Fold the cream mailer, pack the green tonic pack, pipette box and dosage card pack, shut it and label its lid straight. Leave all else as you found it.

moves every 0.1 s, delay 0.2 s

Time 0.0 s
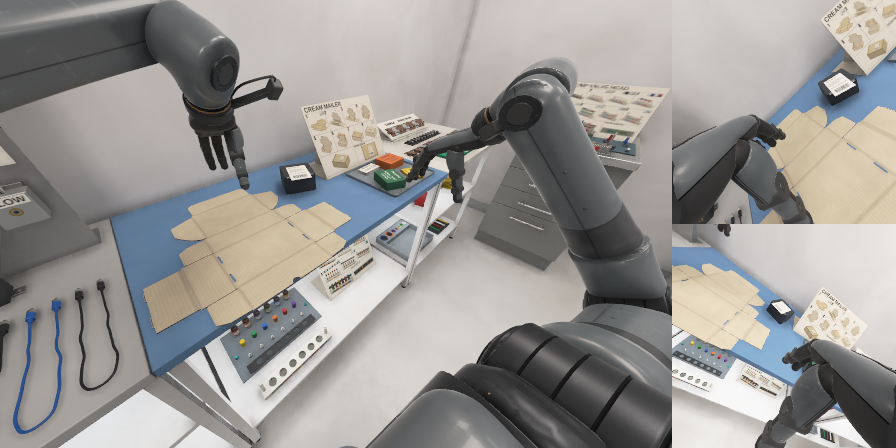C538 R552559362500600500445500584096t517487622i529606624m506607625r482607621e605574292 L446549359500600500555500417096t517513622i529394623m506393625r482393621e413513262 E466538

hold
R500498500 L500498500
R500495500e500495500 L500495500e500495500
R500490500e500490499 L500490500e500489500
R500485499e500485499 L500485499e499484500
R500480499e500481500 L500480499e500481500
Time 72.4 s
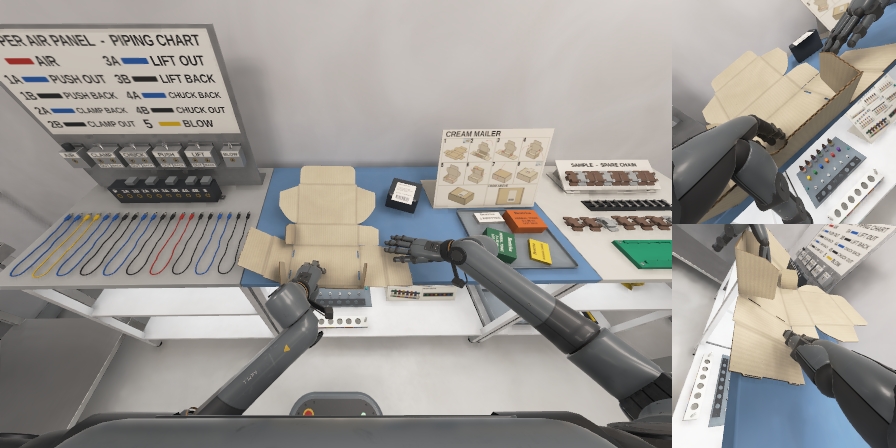C548 R561661351498598517416489553028t558603574i533642597m506653601r478645597e609595250 L482660328505599510482511402096t517513622i529394623m506390624r482393621e419620230 E500549

hold
R499502503 Lm500506502
hold
Lm500507503
hold
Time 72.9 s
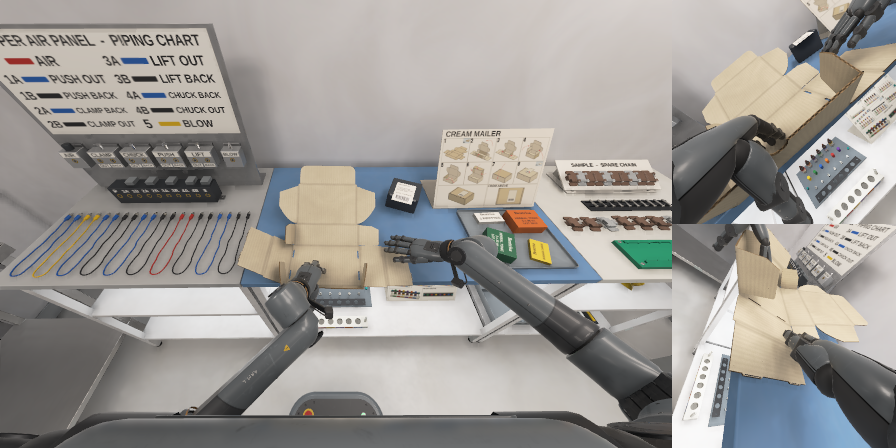C548 R561661351498598517416489553028t558603574i533642596m506653601r478645597e609595250 L482660328505599510482511402096t517513622i529394623m506390624r482393621e419620230 E500549

Lm500507503
Lm500508503
R499503511501504499500
R498508526502510498500 Lm500509503
R495510536503513497500
R493511537503513497500 Lm500510503
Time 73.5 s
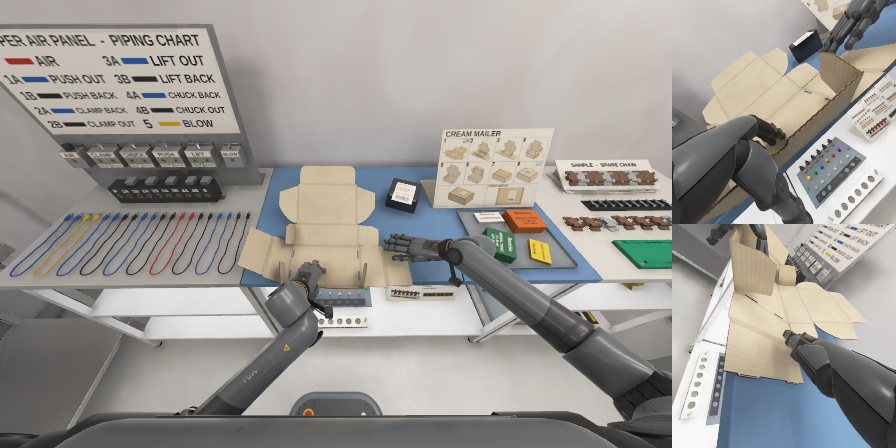C548 R561662354500598519418489557028t558603574i533642596m506653601r478645597e608595251 L482660328505599510482511402096t517513622i529394623m506391624r482393621e419620230 E500549

R488507530503508498500
R482501517502500498500
R479491499501497497500 Lm500510503
R482479480501499496500
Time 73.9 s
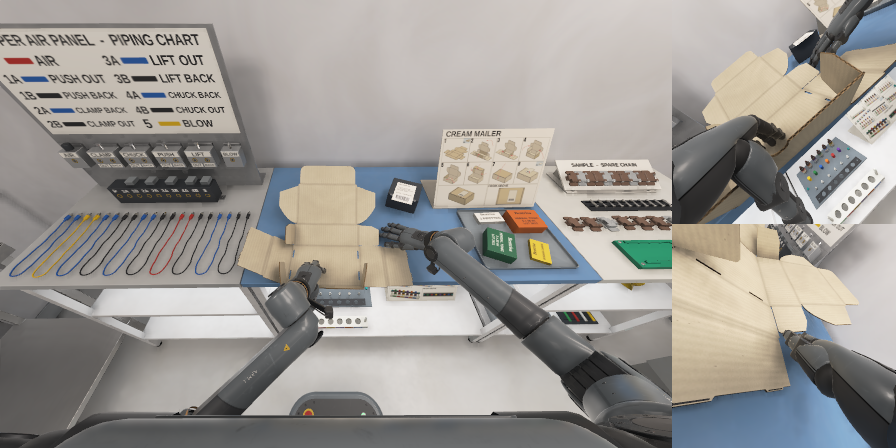C548 R557664367506597522427489567028t558603574i533642596m506653601r478645597e600603258 L482660328505599510482511402096t517513622i529394623m506392624r482393621e419620230 E500549

R476475466502501493500
R468477462503502488500
R462482472506503485500i500502499 Lm500511503
R457490488509503485500 Lm500512502
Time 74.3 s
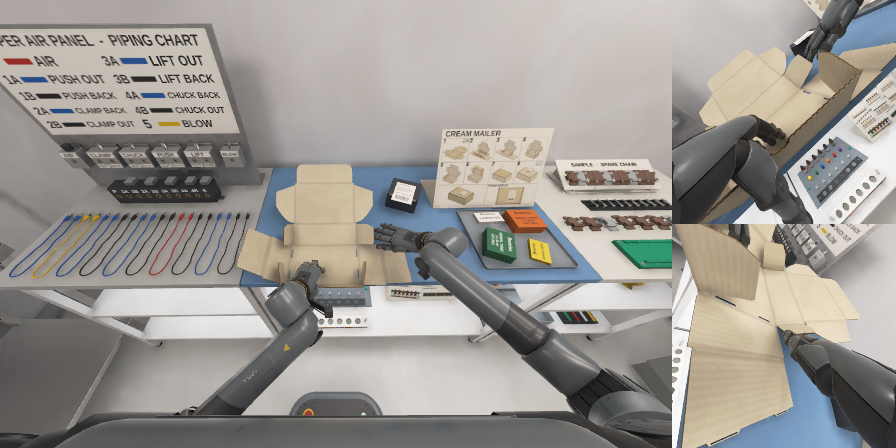C548 R549656358514596524427493568028t558603574i533642597m506653601r478645597e599604253 L482660328504599510483511402096t517513622i529394623m506391624r482393621e419620230 E500549

R456501502510502486500 Lm500513502
R459513514511501487500i500499501 Lm500514502
R470516515509499491500i500498502 Lm500514503
R485509508i500500499
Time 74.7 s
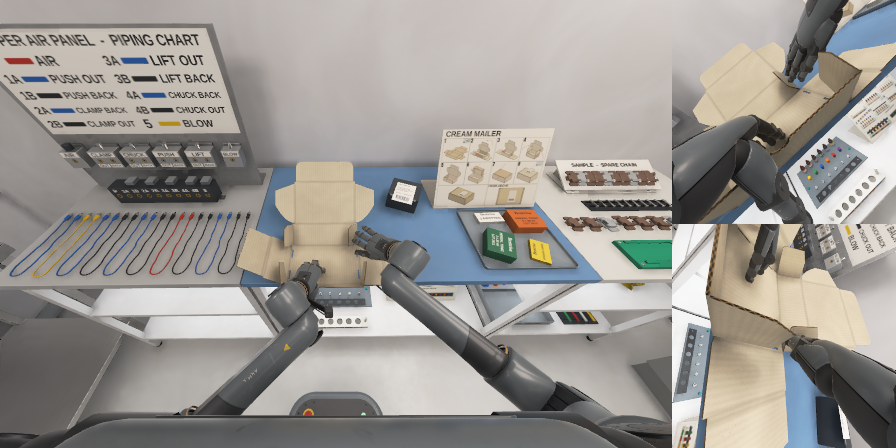C548 R532652354535587536429499571029t558603574i533643597m506653601r478645597e588614249 L482660328504599510483511402096t517513622i529394623m506391624r482393621e419620230 E500549

R504498501498499502500 L501512498493500500500t500498501i500503501m500506502r500503500
R520486496493499509500 L501511499491499500500t500494502i500506502m500505502
R533482496490497514500 L502510501490499501500t500487504i499511503m500507502r500505500
R541486499489496516500 L502509503489500501500t500477504i499515503m500512502
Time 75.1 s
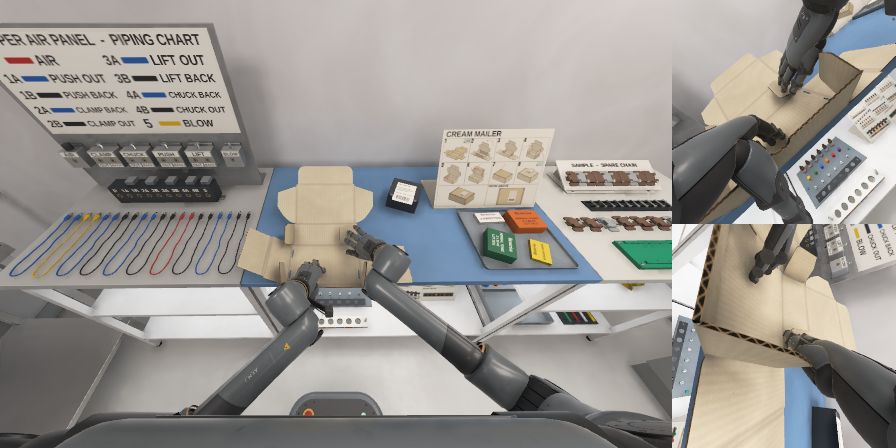C548 R529654356536585539429499570028t558603574i533642596m506653601r478645597e582616252 L482660328505599509483510402096t517512622i529395624m506391623r482395621e420620230 E500549

R536493503490496516500 L501509503489501501500t500479503i499514502r501507500
R520499506490497516500 L501510502490501501500t501478501i499515501m500512502
R507501507489498516500 L501510501490500501500i499513501
R498501507489498516500 L501511500489500501500t500488500i499515500m500511502r500504500
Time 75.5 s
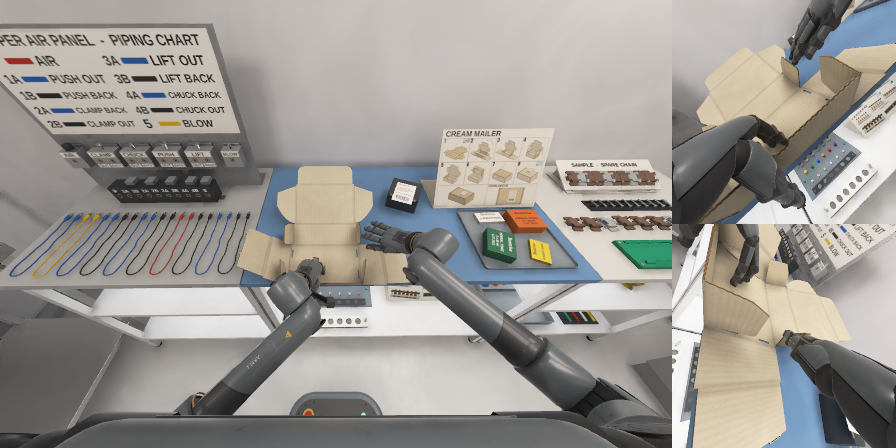C548 R542649355513595527425492566028t558603574i533643596m506653601r478645597e597607250 L482659330504600503483503401071t517489627i528406626m506396624r483402621e420621234 E500549

R495501507489498516500 L501511500489501501500t500492499i499514499m500511501r500504500
R494501506490498516500 L501511500489501502500i499513499
R494500506490497516500 L501512499490500502500t501490496i498528495m500524499r500505500
R494498505490497516500 L501512498491500501500t500491495i498523497m500525500r501509500
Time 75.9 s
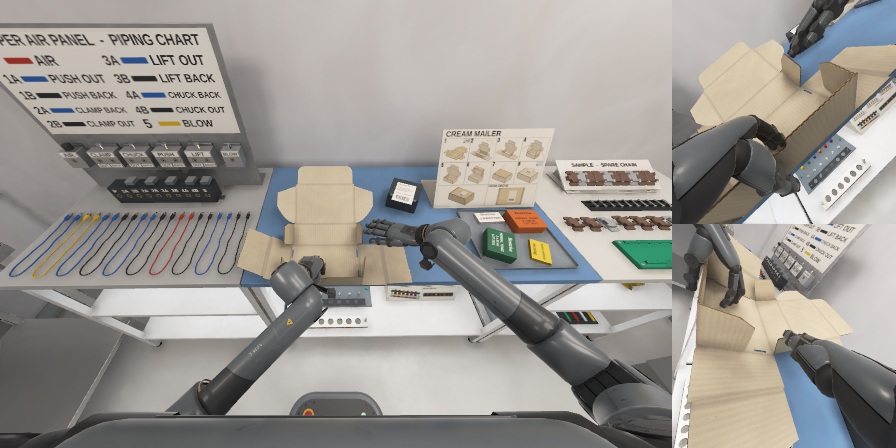C548 R540649357486599510426483565028t558603574i533643596m506653601r478645597e601601256 L483658332503600495483496401048t518474626i527415626m506403624r483407621e423622240 E500549

R493495504490497515500 L500512498t500496496i499513498m500522500
R493494504490496515500 L499511498t499509500i501491502m500509502r500503500
R494493504490495516500 L499511499t499514501i501487502m500504502r500505500
R495491505490495516500 L499511500t499520501i502482501m500495502r500500499e499499506
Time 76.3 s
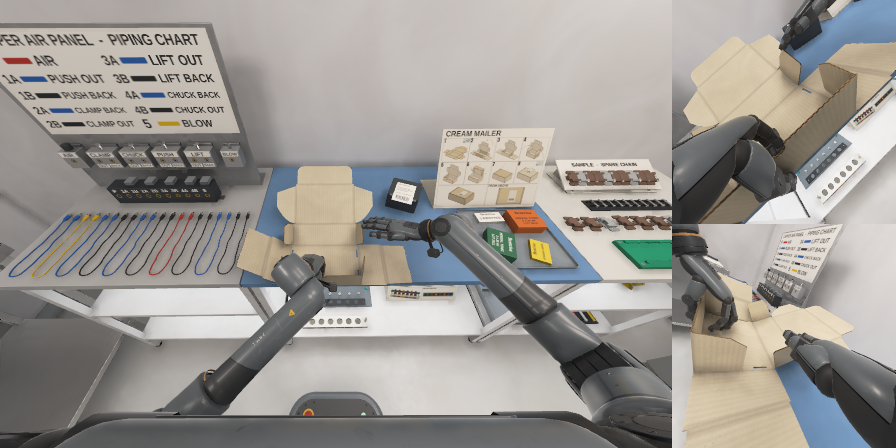C548 R537647358466594496427476564028t558603574i533643596m506653601r478645597e600601261 L483658333502600492483492402025t518470622i525436623m506420623r484415621e423622242 E500549

R495490505490495515500 L499511500t500511501i501488501m500501502r501506499
R496490505490495515500 L500511501t500510500i501485500m500497502r500501500
R497492505492496512500 L500511502t500503500i501488501m500500503r500503500
R498497504496498506500 L500511502t500501500i501488501
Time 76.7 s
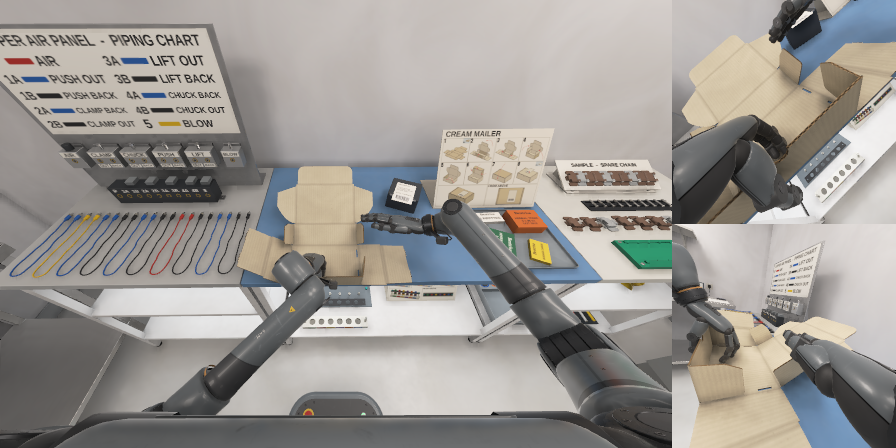C548 R534642359444580478429467562028t558603574i533643596m506653601r478645597e594601271 L483658334502600491483491402048t517489624i526426624m506421623r484419621e423622245 E500549

L500511503t500497500i500498501m500498502r500505500
L500511503t500488499i500504500m500499501r501507500
Lt501479497i499509499m500501500
Lt502477497i499510499m500501500
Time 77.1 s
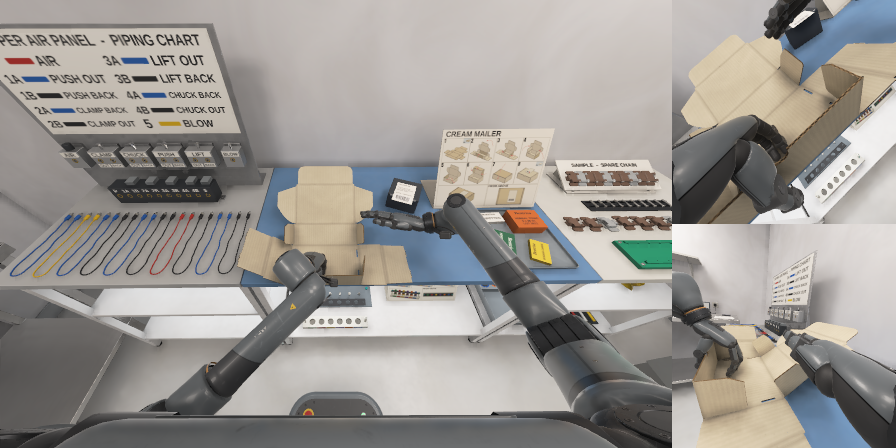C548 R534640360440576474430465562028t558603574i533643596m506653601r478645597e592601273 L484658335502600491483491402045t517487623i526426624m506426623r485424621e424622246 E500549

Lt501491499i500505500m500498501
Li499506500m500501501r501506500
Lt500497500i500504500m500500501
Lt500499500i500503500
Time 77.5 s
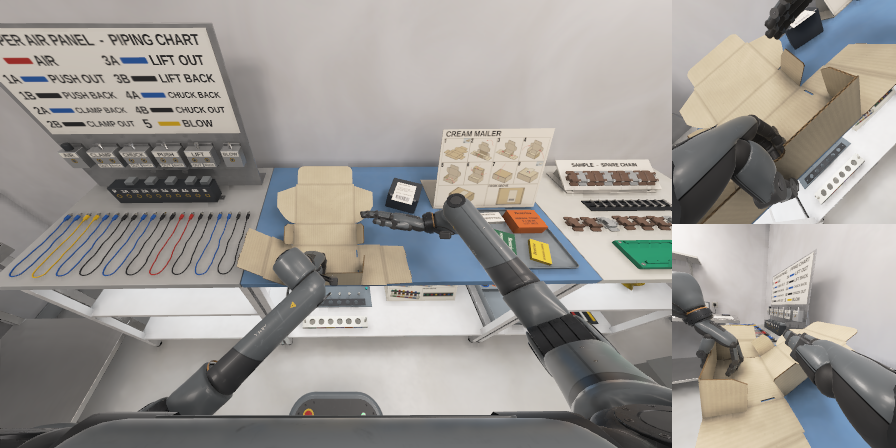C548 R534640359440576474430466562028t558603574i533643596m506653601r478645597e592601272 L484658335503599490483491402032t517477623i526429624m506427623r485427621e424622246 E500549

R498502503 Lt500501500i500502500m500498501
R490509509500499500500 Lt500502500i500501500
R480517515500497500500
R474522514 Lt500502500i500500501
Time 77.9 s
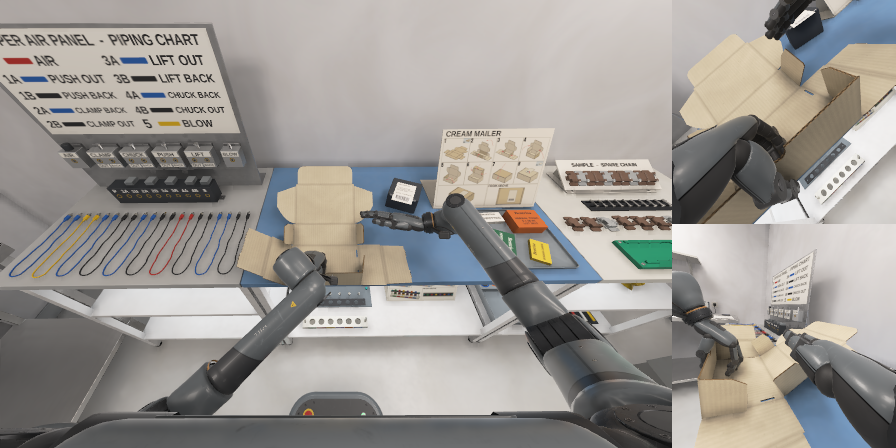C548 R533641360440576474430465562028t558603574i533643596m506653601r478645597e592601273 L484658335503600490483491402034t517479623i526429624m506428623r486433621e424622246 E500549

R474525508
R481523495
R489517484
R496508475503500499500 Lt500501500m500497501
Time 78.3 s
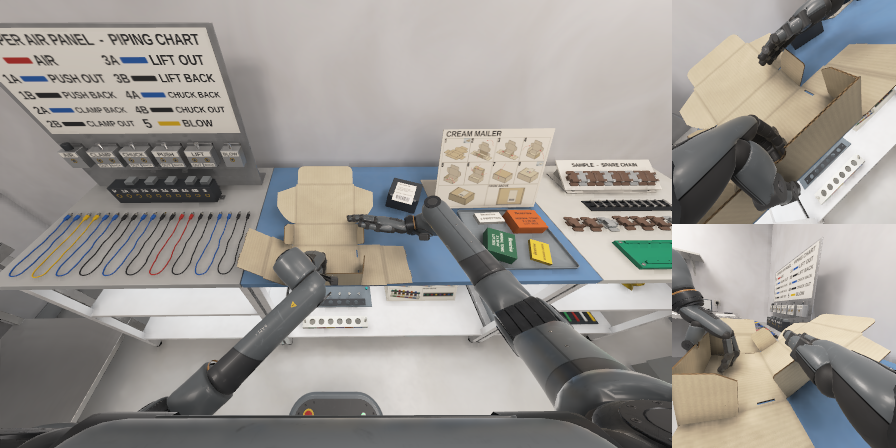C548 R522652363441576472428466560028t558603574i533643596m506653601r478645597e582603279 L484658335503600490483491402036t517482623i526430624m506428623r486433621e424622246 E500549

R499502470506500499500m500499502
R500506471510500500500
R500512476514499500500m500498502
R500516482515499499500m500499501r501496505 Li500499500
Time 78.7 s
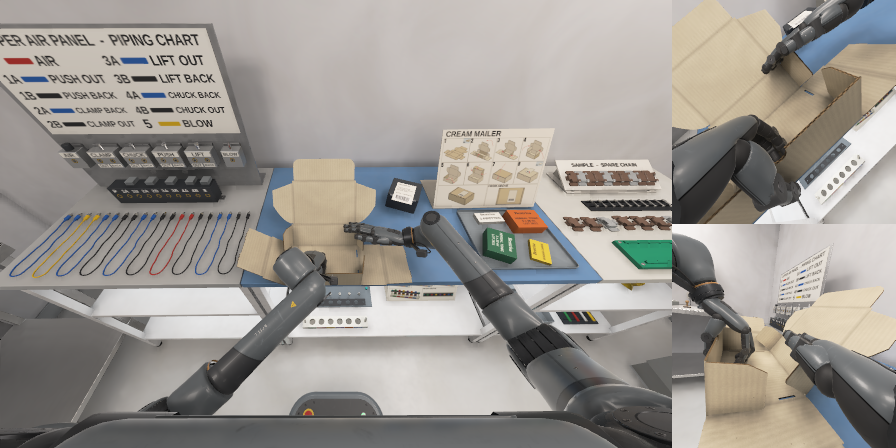C548 R521653353441578482428459556029t558603574i533643596m506654601r478648592e587608266 L484658336503600491483491402037t517482623i526429624m506428623r486433621e424622246 E500549

R500519487515500499500r501495506
R500521490515500500500m500501499r501495507 Lt500501500i500497500m500496501r500496500
R500520493514500500500 Lt500503501i501494501m500494502r499491500
R500516496508500499500r501494508 Lt500504501i501491501m500492502r499489500
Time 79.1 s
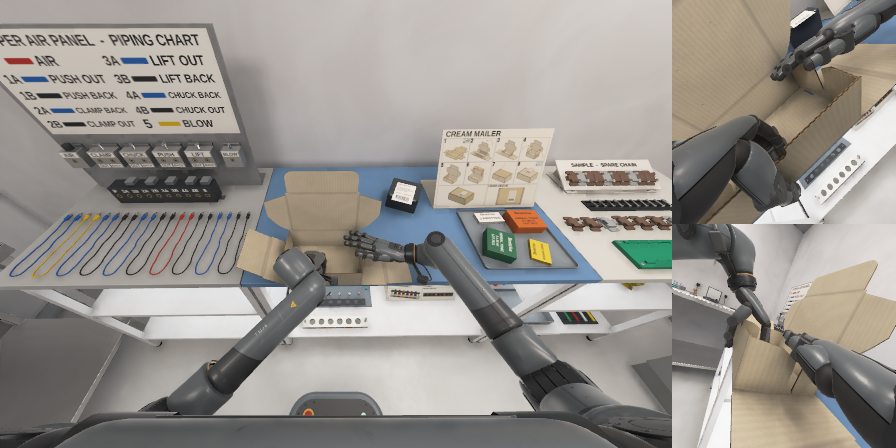C548 R520658348441581500428447545028t558603574i533643596m506653602r478648592e587612257 L484658335503600490483491402038t517483623i526429624m506427623r486432621e424622246 E500549

R500514497t503499500r501493508 Li501491501r499491500
R500511503r501492509 Lt500502500i501490501m500491502
R500511508t505498500r501492508 Li501489501m500490502
R501511507 Li501488501m500490502
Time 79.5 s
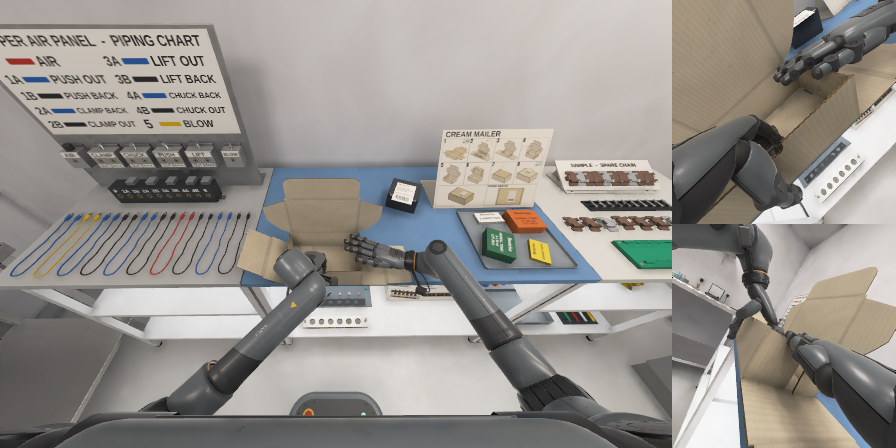C548 R520660348440579510429441539027t555604574i533643596m506653601r478646595e586614253 L484658335502599490483491402044t517486624i526426624m506425623r485421621e424622247 E500549

Rt502499500 Li501488501m500490502
Rr501494506 Li501488501m500489502
Rr501494506 Li501487501
Li501486501m500489503
R500511505t500500501 Li501486501m500489503
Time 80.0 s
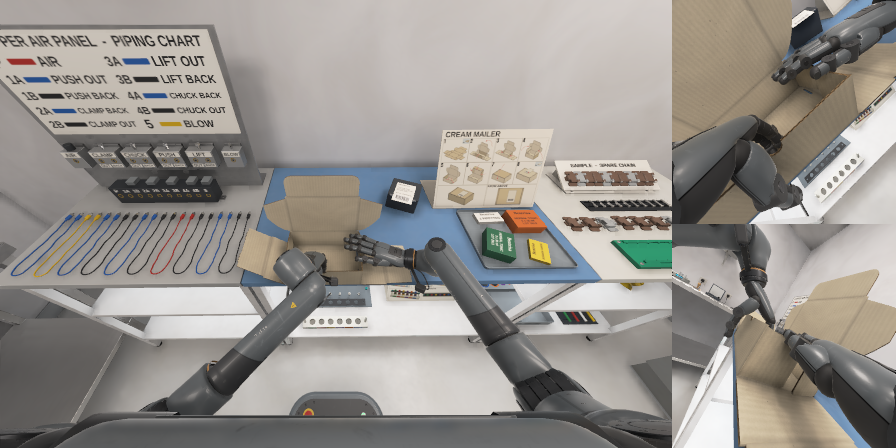C548 R520659350440579510429441538029t559603574i533643596m506653601r478642598e585614256 L484658335502600490483491402048t517487624i526423624m506422623r484420621e424622247 E500549

R501512506 Li501486501m500489503
R501512507t499500500 Li501486500m500489503
R501512507t499500500 L499509503t500502500i501485499m500487502r500498500
R501512507 L499493498500499500500t500503500i502484499m500485502r500497500
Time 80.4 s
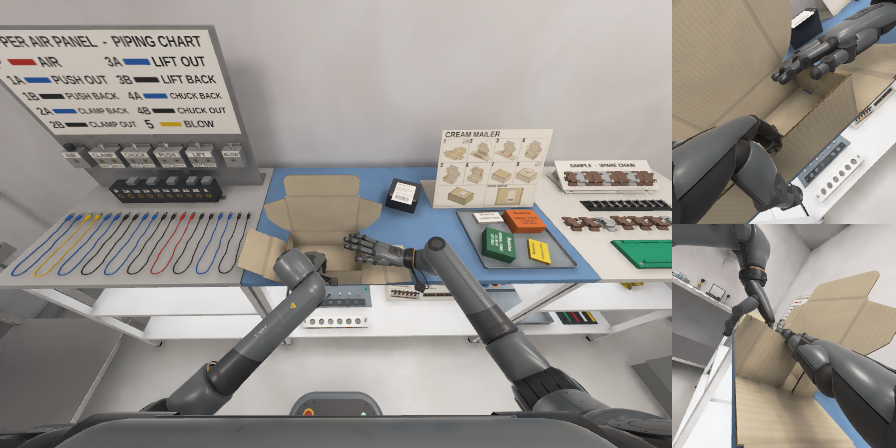C548 R520660350440579511429441538029t561602574i533643596m506653601r478642599e584614257 L484658335502600491483491402050t517487624i527420625m506420624r484420621e424622247 E500549

R501511505t496502501r501496505 L498474493503498500500
Rt497501501 L499457494505501499500i500505500m500499499
Rt498501500r501496506 L498453496505505499500i499511501m500508499
R500511499t498500500 L496462503504510500500m500509499
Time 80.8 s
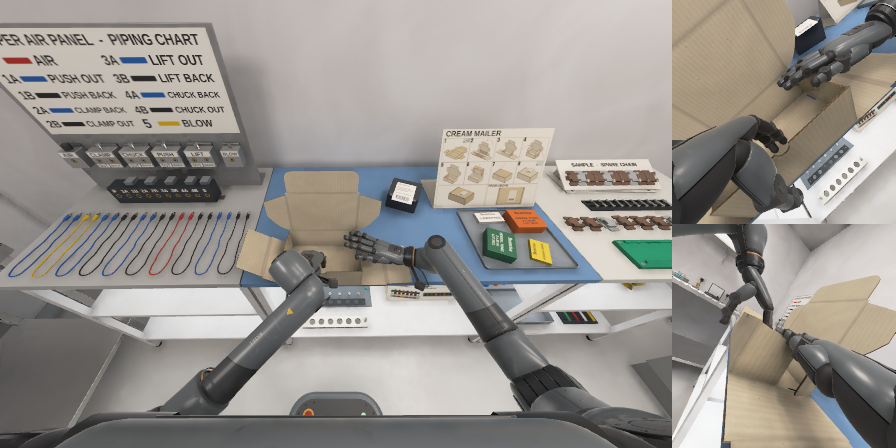C548 R520659351440579511429441537028t558603574i533643596m506653601r478644596e584614256 L483647331503600495484496401066t517490624i528406624m506407626r484417621e422621243 E500549

Rr501495507 L495475510502514500500i500505500
L495487515501517500500
Rt499500500r501492510 L494495517501518500500
Rt500500501 L494497518501518499500
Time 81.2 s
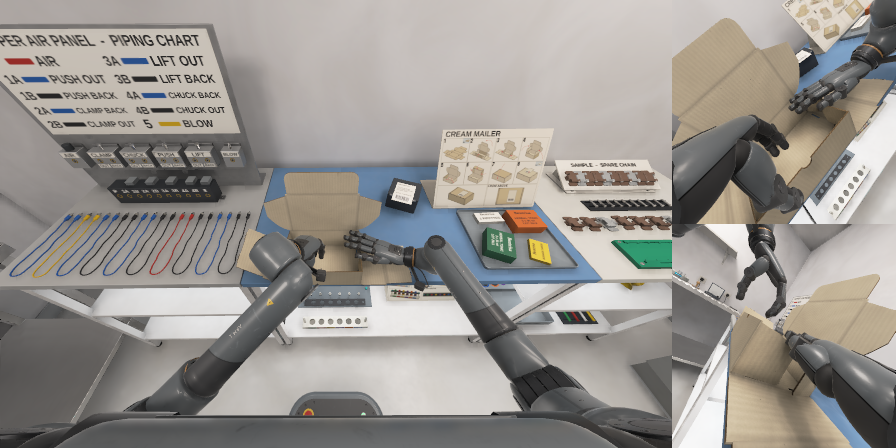C548 R520659351440579512429440537028t555604574i533643596m506653601r478648593e584614256 L481634334503600500468501405058t516490624i527416625m506416625r484417621e419620247 E500549

Rt501500500r501490511 L494498519501519499500
Rt501500500r501490511 L495498519501519500500
Rt501500500 L494498519501518500500
L487497515502518499500
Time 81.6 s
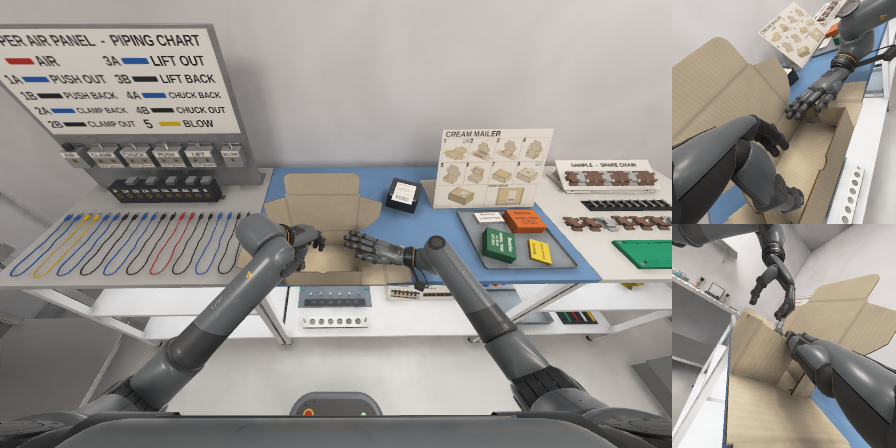C548 R520659351440579512429440537027t555604574i533643596m506653601r478645596e584614256 L479632341503600501439503421058t516490624i527416625m506416625r484417621e411615256 E500549

Rt503499500 L479496511503518497500
Rt503499500 L471495506503517496500
Rt504499500r501492508 L466494503503517496500
L464494503503518496500
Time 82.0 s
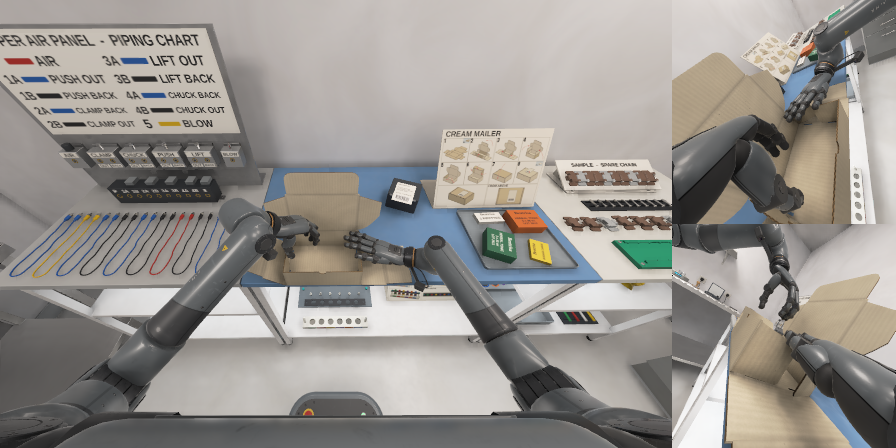C548 R520659351440579512429440537027t556604574i533643596m506653601r478645596e584614256 L472631346506600503422507438058t516490624i527416625m506416625r484417621e405611259 E500549

Rr501493508 L464494504503517495500
Rt504498500 L464494504502517495500
L464495503502517495500
L458498502503515494500
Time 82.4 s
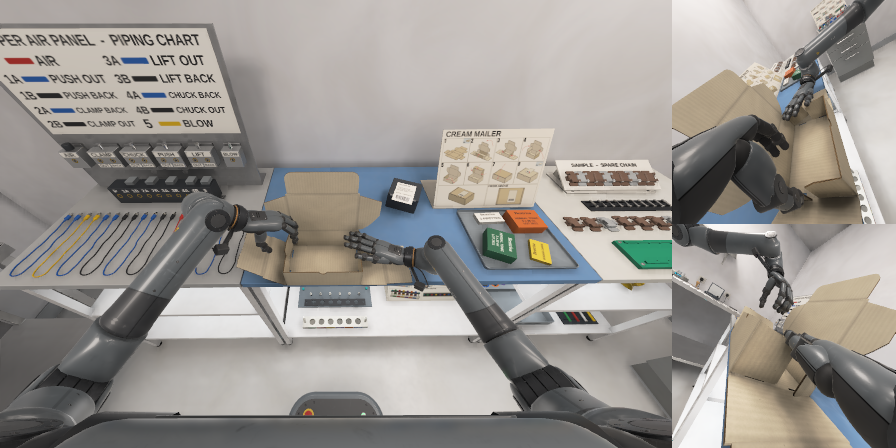C548 R520659351440579512429440537028t557604574i533643596m506653601r478644597e584614256 L456627346514599506410516460058t516490624i527416625m506416625r484417621e395605257 E500549

Rt502499500 L452503500503512493500
Rr501492509 L447507498503509493500
L447509497504507494500
Rt503499501 L448510497504507494500
